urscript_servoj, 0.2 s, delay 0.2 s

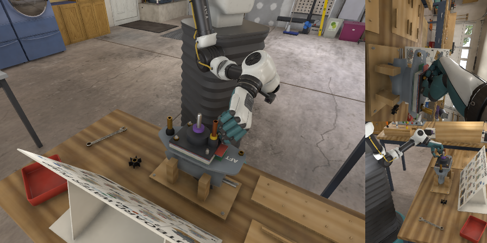R joints 14 -5 88 -55 -75 4, 469 -344 199, -23 -68 -70, 95 -31 -1, 3, tips 17 33 106, 18 58 108, 6 43 74, -10 40 66, -21 39 60. Torso joints 450. Base. Camera 797 -609 562, -71 35 -61, 44 90 1
servoj([0.2362, -0.0937, 1.5424, -0.9555, -1.3042, 0.0676])
rq_move(248)
set_thumb([0.017, 0.033, 0.106])
set_index([0.018, 0.058, 0.108])
set_middle([0.006, 0.043, 0.074])
set_ring([-0.010, 0.040, 0.066])
set_little([-0.021, 0.039, 0.060])
set_torso([0.450])
set_base([0.000, 0.000, 0.0000])

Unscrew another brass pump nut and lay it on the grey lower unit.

servoj([-0.0136, 0.1023, 1.9236, -0.2789, -0.9978, -0.6062])
rq_move(255)
set_thumb([0.019, 0.049, 0.098])
set_index([0.021, 0.044, 0.099])
set_middle([0.006, 0.043, 0.069])
set_ring([-0.010, 0.040, 0.060])
set_little([-0.021, 0.039, 0.054])
set_base([0.000, 0.000, 0.0002])
